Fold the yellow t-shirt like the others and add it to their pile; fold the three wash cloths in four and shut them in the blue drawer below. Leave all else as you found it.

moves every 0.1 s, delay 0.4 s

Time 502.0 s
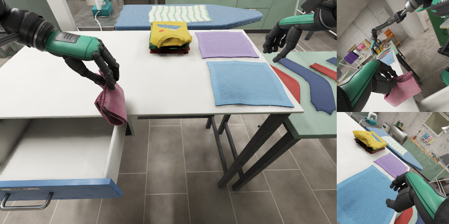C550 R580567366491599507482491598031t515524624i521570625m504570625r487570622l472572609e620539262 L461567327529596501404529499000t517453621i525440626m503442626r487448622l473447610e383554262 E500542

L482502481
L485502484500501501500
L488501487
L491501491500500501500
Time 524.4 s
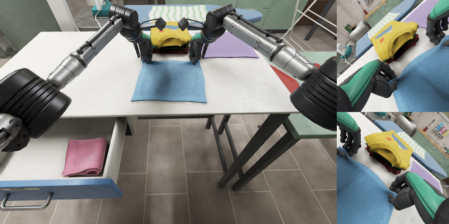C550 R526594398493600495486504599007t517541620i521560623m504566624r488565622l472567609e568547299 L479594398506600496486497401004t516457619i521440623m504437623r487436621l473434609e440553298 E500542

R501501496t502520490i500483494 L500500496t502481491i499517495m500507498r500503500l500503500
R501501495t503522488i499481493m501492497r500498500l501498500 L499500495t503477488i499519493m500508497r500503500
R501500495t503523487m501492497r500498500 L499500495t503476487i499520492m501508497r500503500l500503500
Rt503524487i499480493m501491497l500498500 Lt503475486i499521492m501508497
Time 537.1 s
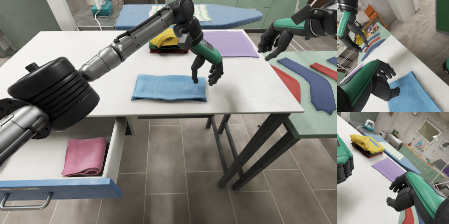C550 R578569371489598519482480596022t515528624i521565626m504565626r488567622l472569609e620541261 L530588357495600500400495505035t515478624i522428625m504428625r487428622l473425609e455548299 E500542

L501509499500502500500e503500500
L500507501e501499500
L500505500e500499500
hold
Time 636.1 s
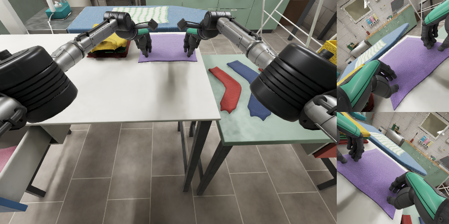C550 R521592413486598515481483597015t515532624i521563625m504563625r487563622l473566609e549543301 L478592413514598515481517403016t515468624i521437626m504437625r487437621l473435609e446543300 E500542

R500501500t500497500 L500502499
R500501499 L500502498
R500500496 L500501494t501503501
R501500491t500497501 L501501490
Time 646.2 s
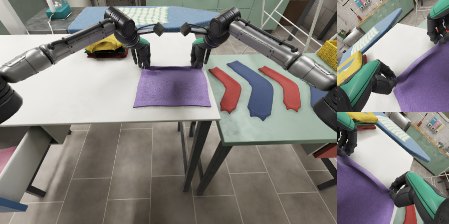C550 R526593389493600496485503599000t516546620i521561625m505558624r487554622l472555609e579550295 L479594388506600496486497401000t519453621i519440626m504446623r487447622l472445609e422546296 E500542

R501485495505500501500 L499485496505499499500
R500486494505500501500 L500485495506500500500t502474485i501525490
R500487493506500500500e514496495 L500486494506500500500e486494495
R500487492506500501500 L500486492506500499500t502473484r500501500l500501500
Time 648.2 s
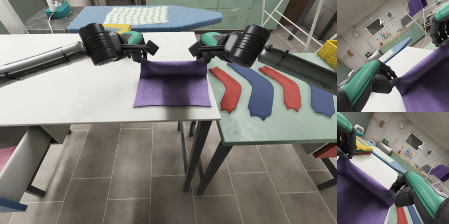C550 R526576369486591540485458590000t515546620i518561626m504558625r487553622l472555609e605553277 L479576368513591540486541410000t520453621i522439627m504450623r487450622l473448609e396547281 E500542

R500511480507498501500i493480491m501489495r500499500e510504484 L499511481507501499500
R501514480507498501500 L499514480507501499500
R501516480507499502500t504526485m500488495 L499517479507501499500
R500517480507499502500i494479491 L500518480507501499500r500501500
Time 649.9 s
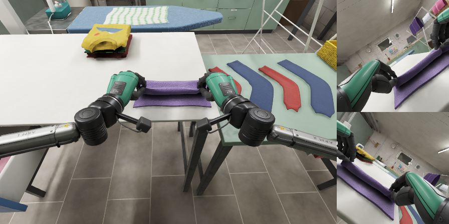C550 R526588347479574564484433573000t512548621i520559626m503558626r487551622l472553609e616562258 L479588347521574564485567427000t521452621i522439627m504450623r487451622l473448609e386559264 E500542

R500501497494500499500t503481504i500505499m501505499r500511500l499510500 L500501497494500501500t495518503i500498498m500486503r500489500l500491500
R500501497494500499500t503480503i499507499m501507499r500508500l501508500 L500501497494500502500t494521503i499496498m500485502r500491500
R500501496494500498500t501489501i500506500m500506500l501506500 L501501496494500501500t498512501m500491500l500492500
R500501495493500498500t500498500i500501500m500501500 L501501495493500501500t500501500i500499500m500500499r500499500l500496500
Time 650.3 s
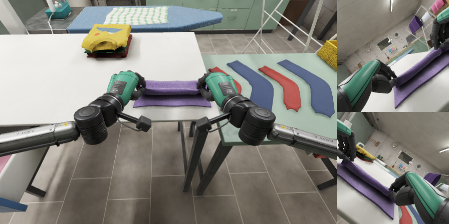C550 R526588347479576562484435574000t513548621i521559626m503559626r487554622l472555609e616561258 L479588346520576562484565425000t520453621i521439627m504449623r487447622l473446609e386558265 E500542

R500501493493500498500i500500501m499500500r500501500l500502500 L500501494493500501500t501499500i500499501m500501500r500498500l500496500e499492503
R500501492493500499500 L500501492493500502500t501499500m500501500
R500502491493500499500m500501500 L500502491493500502500i500499500
R500501491493500498500t499500500r500501500 L500502490493500502500l500499500
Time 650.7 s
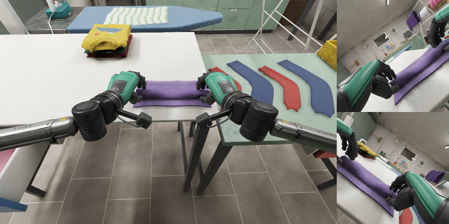C550 R526589345481581555483442580023t516527624i521565625m504565625r487564622l472566609e616560260 L479589345519581555483558420024t514473625i521436625m504433626r487436622l473437609e386557266 E500542

R500501490493500498500 L500501490493500501500
R500501489494500499500 L500500490494500501500
R500500489496500499500 L501500489496500501500
R500500488497500499500 L501500487497500501500
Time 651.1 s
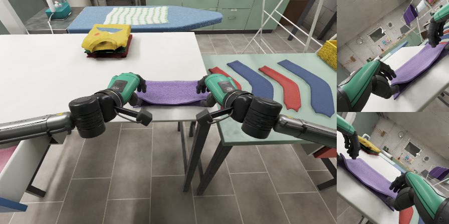C550 R526590342482587546482451585021t516528624i521565626m504565625r487565622l472568609e616558260 L479590342517587547482549415022t515472625i521435626m504435625r487434622l473433609e386554267 E500542

R500500486497500499500e503494498 L500500486497500501500
R500500486 L500500486497500500500
R500499489498500500500 L500500489498500500500
R500500492497500500500t500499500i500501499m500501500r500501500l500501500 L500500492498500500500t500501500i500499500m500499500r500499500l499499500
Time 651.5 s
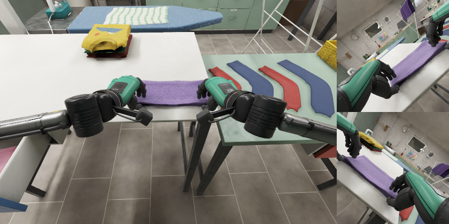C550 R526591337484591539481458589022t515528624i521565626m504565625r487566622l472568609e617557260 L479591337515591540481542411022t515472625i521435625m504435625r487434622l473432609e385553267 E500542

R499496496 L500496496497500501500
R499492500497500499500t500498500i500502500m500502500r500501500l500502500 L500491500497500501500t500502500i500498500m500498500r500498500l500498500
R500485502497500499500m500501500 L501485501497500501500l500499500
R500481503497500499500i500502500m500501500r500501500 L501481502497500500500l500499500
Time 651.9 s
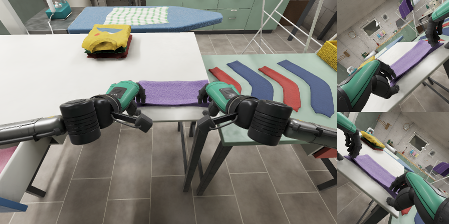C550 R526591332485592536481461590022t515528624i521565626m504565625r487566622l472568609e618555259 L479591332515592536481539410022t515472625i521435625m504435625r487434622l473432609e384553266 E500542

R500479502497500499500i500501500l500501500 L500478501497500500500i500499500m500499500l500499500
R500479502t500499500i500501500m500501500r500502500l500502500 L500479501498500501500t500501500i500499500m500499500r500499500l500498500e500488506
R500482502498500500500i500501500m500501500 L500483501498500501500i500499500m500499500l500499500
R500488501 L501488501
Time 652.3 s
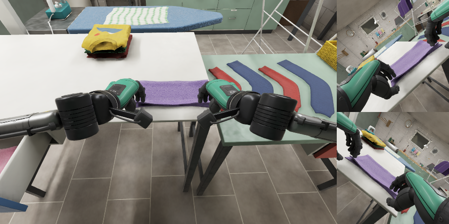C550 R526587331486594532480466592025t515527624i521567625m504567625r487567622l472570609e618553261 L479587331514594532481534408026t515474625i521433625m504433625r487432622l473430609e385550267 E500542

R500494501499500500500
R500498500 L500498500
hold
hold
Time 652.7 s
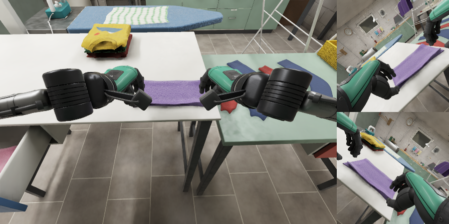C550 R526579332487595529480468593027t515526624i521568625m504568625r487569622l472571609e617551263 L479580331513595529481531407027t515474625i521432625m504432625r487431622l473429609e385546269 E500542

R499499501500498500500t500498500i500501500m500501500 L497499502
R497499503499497499500i500502500m500502500r500502500l500502500 L493498504
R495498505498494498500 L488497507499500500500
R492497506498491498500t501498500i500502500m500502500 L482497510t500499500i500501500m500501500r500501500l500501500
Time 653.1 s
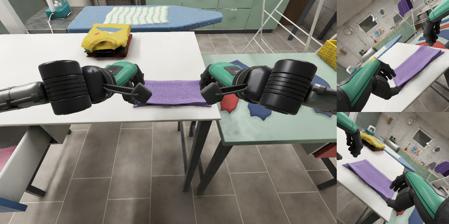C550 R526578332487595529480469593028t515526624i521569625m504568625r487569622l472571609e617551263 L479578331513595529481531407028t515475625i521432625m504432625r487431622l473429609e385546269 E500542

R489497508497488498500 L476496513499500500500
R487496509497486497500t500498500m500502500r500501500l500501500e494494512 L473495515498500500500
R485496511497484496500i500501500m500501500 L469494518
R484495512497483496500t500498500i500502500m500501500r500502500l500502500 L466493520498500500500
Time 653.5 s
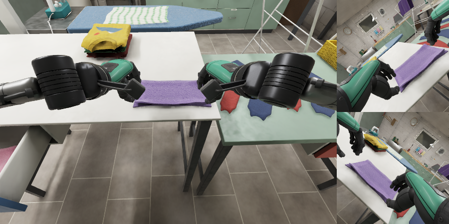C550 R525577333487596526473471592031t514524624i521570625m504570625r487571622l472573609e616550264 L475577333513595528481530407028t515475625i521432625m504432625r487431622l473429609e384545267 E500542

R482496512496482496500i500501500m500501500 L463494521
R482496512496481496500t500498500i500502500m500502500r500502500l500502500 L463493522498500501500i500501500m500501500r500501500l500501500
R481496512497480496500i500501500 L462493522498500501500
R481496511498481496500t500498500i500502500m500502500r500502500l500502500 L462493522498500500500t500498500
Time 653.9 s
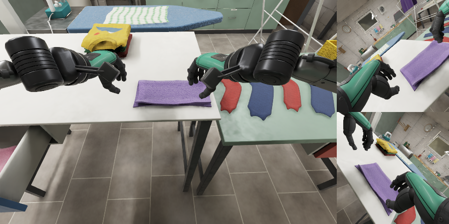C550 R519576337487597519454477586035t515522624i521572625m504572625r487572622l472574609e614549269 L464575340513596526481528406026t515474625i521433625m504433625r487432622l473430609e379542261 E500542

R481497510498482496500i500501500 L463494521498500500500t500499500
R481499509498483496500i500501500 L465493520e499493497
R479500508498483497500t500499500 L468494519499500501500
R477501508498483497500t500499500i500501500m500501500r500501500l500501500 L470495517499500501500l500501500
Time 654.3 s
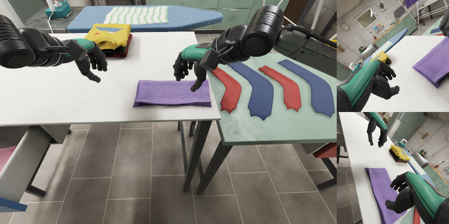C550 R511574342489599510431485571039t515520624i521574625m504574625r487574622l472576609e607548277 L448573349512597523480525405025t515474625i521433625m504433625r487433622l473431609e377540255 E500542

R474503508499482497500t500499500 L475496514498500500500
R471503507499481497500t500498500i500501500m500501500r500501500l500502500 L479496512t500499500r500501500
R469505507499481497500i500501500m500501500 L486497508i500501500m500501500
R469506507499482497500i500502500m500501500r500501500 L491498505
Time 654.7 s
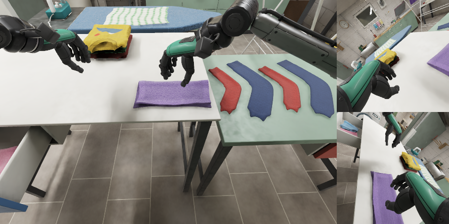C550 R503575346492600504415491552041t515519624i521575625m504575625r487576622l472577609e598548286 L434571358511597521480523405024t515473625i521434625m504433625r487433622l473431609e376538253 E500542

R471507506500483497500i500501500m500501500
R474507505500484497500t500499500i500501500m500501500r500502500l500501500
R478507504500487497500m500501500 L500500500
R483508503500490497500
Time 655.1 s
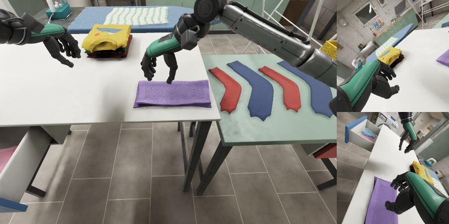C550 R491577348496600501404496527044t515517624i521576625m504576625r487577622l472579609e584548294 L426570362512597519480521404023t515472625i521434625m504434625r487434622l473431609e376538254 E500542

R488510502501492497500
R491511501501493497500
R493513500500495497500
R494513501500496497500
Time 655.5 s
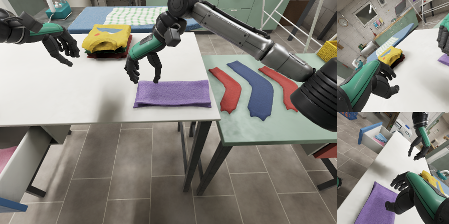C550 R480580351501600499400501505046t514516624i521577625m504578625r487578622l472580609e566547299 L425570363512597519480521404022t515472625i521435625m504434625r487434622l473431609e376538254 E500542

R496512501500497498500
R498508500500498499500
R499504499
R500501500e501497501
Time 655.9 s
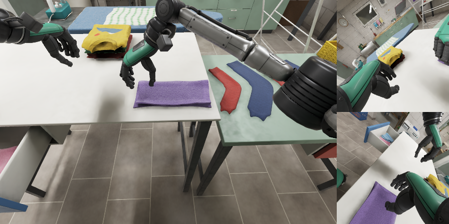C550 R477585351505600500400505497046t514516624i521577625m504578625r487578622l472580609e561547300 L425570363511597519480521404022t515472625i521435625m504434625r487434622l473431609e376538254 E500542

hold
hold
R500501500
R500503500
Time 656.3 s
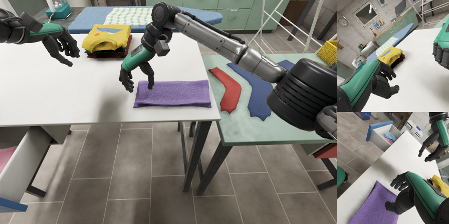C550 R476588351507600500400507495046t514516624i521577625m504578625r487578622l472580609e558548300 L425570363511597519480521404022t515472625i521435625m504434625r487434622l473431609e376538254 E500542

R500506500
R500508500
R500509500
R500509500
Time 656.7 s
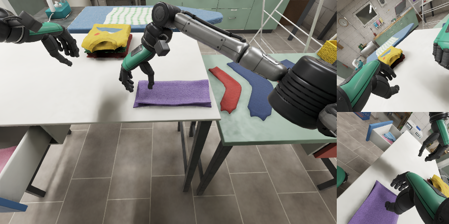C550 R476588351507600500400507495046t514516624i521577625m504578625r487578622l472580609e558547300 L425569362512597519480521404022t515472625i521435625m504434625r487434622l473431609e376538254 E500542

R500508500
R500506500
hold
Rt501500500
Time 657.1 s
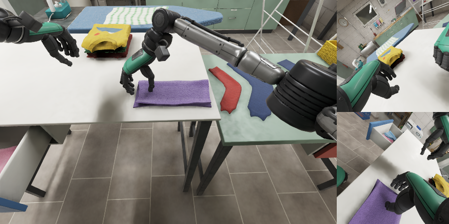C550 R476591351507600500400507495046t514516624i521577625m504578625r487578622l472580609e558549300 L425569362511597519480521404022t515472625i521435625m504434625r487434622l473431609e376538254 E500542

Rt501502500i500498500m500498500r500497500l500498500
Rt501506500i500497500m500499500r500493500l500494500
R501503500t501514498i500493499m500497499
Rt502522496i500489498m500495499l500496500
Rt502524494i499488498m500493499r500497500l500497500
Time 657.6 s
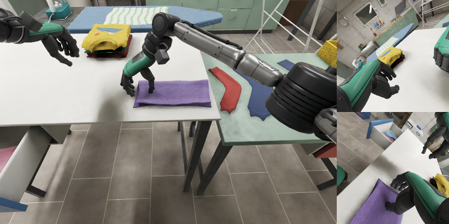C550 R476593352507600500400507495046t515516624i521577625m504577625r487578622l472580609e558550300 L425569363511597519480521404022t515472625i521435625m504434625r487434622l473431609e376538255 E500542

R500502500t502522494i499489498m500492499r500496500l500496500
R501501500t501510497m500494499r500495500l501495500
Rt500501501i500497500m500496500r500494500l501494500
R502501499t499497502i500499500l500495500
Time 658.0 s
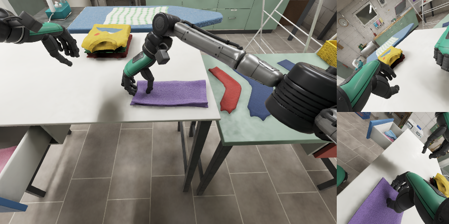C550 R477593352507600500400507495026t515530622i521568624m504573624r487572622l472574609e558550300 L425569363511597519480521404022t515472625i521435625m504434625r487434622l473431609e376538255 E500542

R503501500t499495503i501499501r500496500l500496500
R503501500t500497501m500498500r500497500l500497500
R503501500t500500501i500497500m500497500
R504502500t500503500i500495499m500496500r500498500l500498500
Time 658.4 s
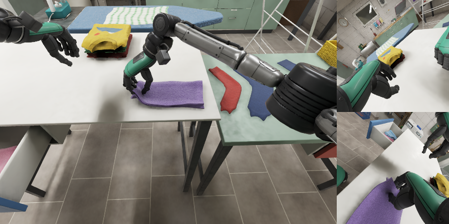C550 R477593351507600500400507495009t516540620i520563624m504566624r487565622l473568610e558550299 L425569362512597519480521404022t515472625i521435625m504434625r487434622l473431609e376538254 E500542

R504502500t501510497i499491498m500495499r500498500l500498500
R504502500t501513495i500489497m500494498r500497500l500497500
R504502500t502519491i499486495m501492497
R504502500t502522489i499484494m501491497r500497499l500498500
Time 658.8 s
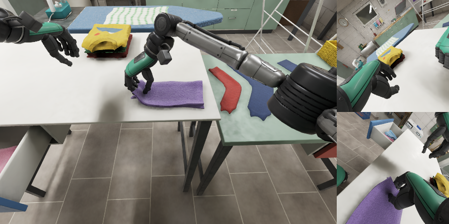C550 R478593351507600500400507495009t516539621i521562625m504564624r487562622l473564609e559550299 L425569362512597519480521404022t515472625i521435625m504434625r487434622l473431609e376538254 E500542

R504502500t503525487i499482493m501491497
R504502500t503525487i500481493m500491497l500498500
Rt503525487m500490497r500498500
Rt503526486i499480492m500490496l500498500
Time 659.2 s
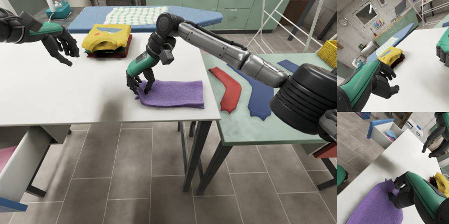C550 R479593352506600500400506495004t517542621i521561625m504562624r487559622l473561609e560550299 L425569362512597519480521404022t515472625i521435625m504434625r487434622l473431609e376538254 E500542

R502502500i498479492m501489496r500497500l500498500
Rt503527485l500498500
R501502500
Ri500478491m500489495l500498500
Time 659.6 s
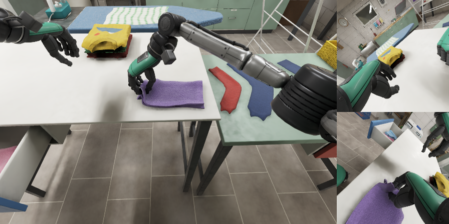C550 R480593352506600500400506495002t517543621i522561625m504560625r487557621l472559610e561550299 L425569362512597519480521404022t515472625i521435625m504434625r487434622l473431609e376538254 E500542

Rt503528485r500499500
Ri498478491
Rt501529484
Rm501490496r500499500l500499500
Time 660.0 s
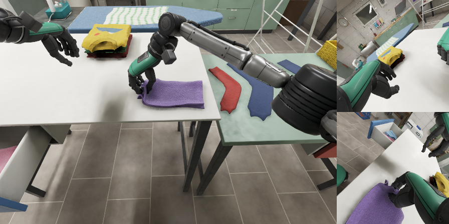C550 R480593352506600500400506495002t517543621i521561625m504560625r487555621l472557610e561550299 L425569362512597519480521404022t515472625i521435625m504434625r487434622l473431609e376538254 E500542

R501502499
R501500499500499501500i494478491
R502497499500499502500t500530484m501490496r500499500
R503492499500500504500m501489495l500499500
R504487499500500506500t500531483i493477490r500499500
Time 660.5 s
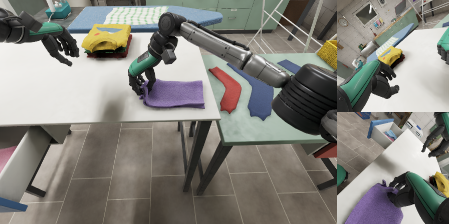C550 R480593352506600500400506495001t520543622i526560626m503558625r487554621l472555610e561550299 L425569362511597519480521404022t515472625i521435625m504434625r487434622l473431609e376538254 E500542

R505485500500500507500r501498500
R505484500499500507500m501489495l500499500
R508482500499501508500r500499500
R510482500499501509500
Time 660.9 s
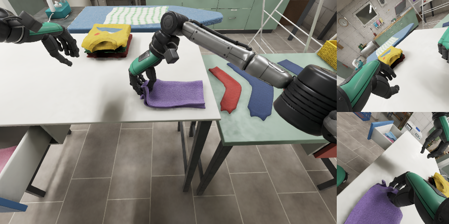C550 R481591351502600500400502495000t521543622i527560626m504557625r487553621l472554610e564551299 L425569362512597519480521404022t515472625i521435625m504434625r487434622l473431609e376538254 E500542

R512484500500501509500
R511487500500501508500i490477490e515501496
R506492499
R502497500t498531482
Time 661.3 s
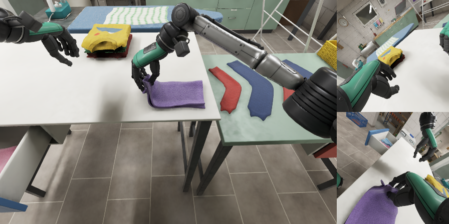C550 R483584351491600500400491495000t522543622i529560626m504555625r488551621l472553610e570552297 L425569362512597519480521404022t515472625i521435625m504434625r487434622l473431609e376538254 E500542

Rt499530483r500499500l500499500
Rm500493497
hold
Rt501529483
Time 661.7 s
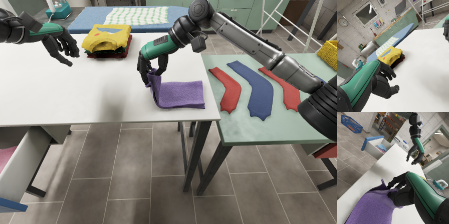C550 R486580352483598500402483497000t522544622i531559626m504553624r487551621l472553610e574553296 L425569363511597519480521404022t515472625i521435625m504434625r487434622l473431609e376538254 E500542

Rm501492496
hold
R502499499500500501500l500499500
R505498499500500502500i488478491
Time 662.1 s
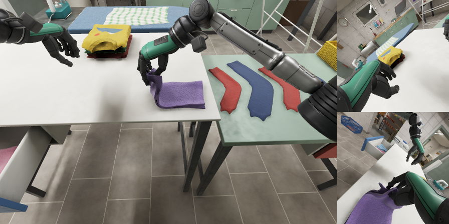C550 R486580352483598500402483496000t519546621i531558626m504552624r487550621l472552610e574553296 L425570363512597519480521404022t515472625i521435625m504434625r487434622l473431609e376538254 E500542

R510496500499500504500
R514494500499500507500r500499500
R518494500500501509500t502529483
R519495500500501509500i490477490
R519497499500501509500
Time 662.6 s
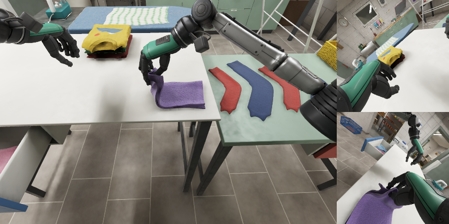C550 R487579352481598500402481497000t519546622i530558626m504552624r487550621l472551610e575553296 L425570363512597519480521404022t515472625i521435625m504434625r487434622l473431609e376538254 E500542

R518499500499501510500i492475489
R518501500499501510500i498472487
R519502500500501510500
R519502500500501510500m501491496
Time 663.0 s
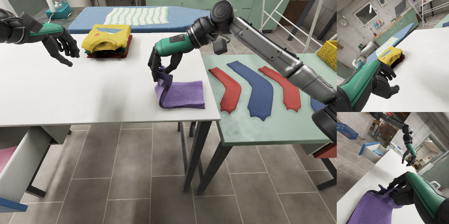C550 R495577352467595500405467498000t517548621i522561627m503553624r487549621l472551610e583558291 L425570363512597519480521404022t515472625i521435625m504434625r487434622l473431609e376538254 E500542

R517502499500500510500
R516503500500500509500
R516505500500500508500e509507491
R516507500499500507500
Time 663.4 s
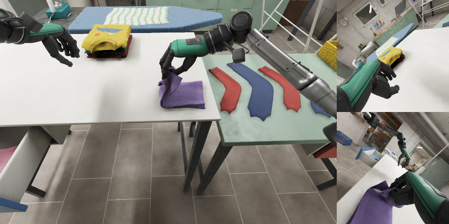C550 R501577352456590500410456499000t517548621i522562627m503553624r487549621l472551610e588562287 L425570363512597519480521404022t515472625i521435625m504434625r487434622l473431609e376538254 E500542

R516509499499500507500
R515510499500500507500
R515512499500500507500
R513512500500500506500
